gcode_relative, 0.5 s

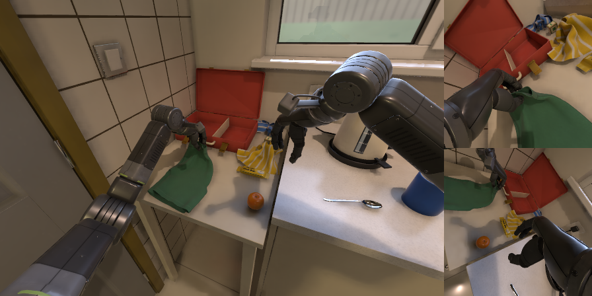R 541 -6 1051, 0 0 -100, 82 57 0, 46, tips 15 17 124, 24 77 125, 6 78 125, -10 40 66, -21 39 60. L 681 308 914, 10 -1 -100, -98 15 -10, 0, tips 16 -41 123, 24 -56 125, 5 -55 124, -10 -43 56, -22 -42 51. Base. Head 17 29. Camera 135 28 1329, 78 26 -57, 30 -95 -3

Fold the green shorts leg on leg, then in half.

T1 G91 G1 X0.0 Y0.0 Z0.0 A0.0 B0.0 C0.0 S45.7
T2 G91 G1 X-41.6 Y9.8 Z28.8 A0.2 B2.0 C-2.8 S0.0
